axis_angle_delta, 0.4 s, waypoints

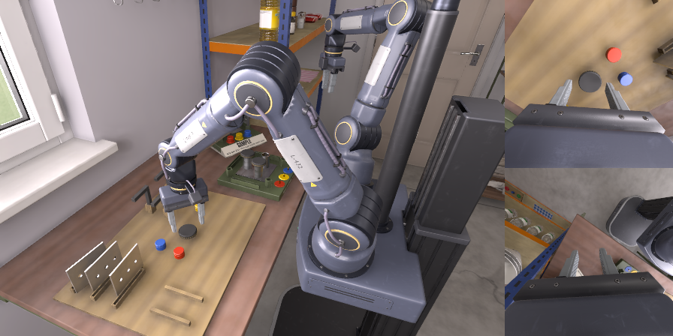R 191 -484 1114, 0 0 -100, -58 82 0, 40. L 456 193 916, 0 0 -100, 72 70 0, 64. Base. Camera 112 713 1482, 26 -80 -54, -95 -31 2

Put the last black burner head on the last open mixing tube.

right position: -0.1 -0.1 0.0; rotation: 0.05 -0.11 0.99 0.5
left position: 0.3 0.1 -1.6
base: 0.0 0.0 0.0
